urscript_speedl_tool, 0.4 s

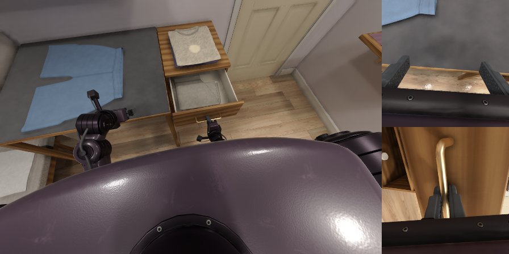R 101 722 355, -19 38 91, -8 -92 37, 10. L -312 520 287, -13 77 62, 98 0 20, 110. Base. Camera 775, 0 92 39, 100 0 0

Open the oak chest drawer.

speedl(in_tool([0.000, -0.009, -0.022, 0.00, 0.00, 0.00]), a=5) # right
rq_move(255) # right
speedl(in_tool([0.000, 0.000, 0.000, 0.00, 0.00, 0.00]), a=5) # left
rq_move(0) # left
set_base([0.000, 0.000, 0.000])
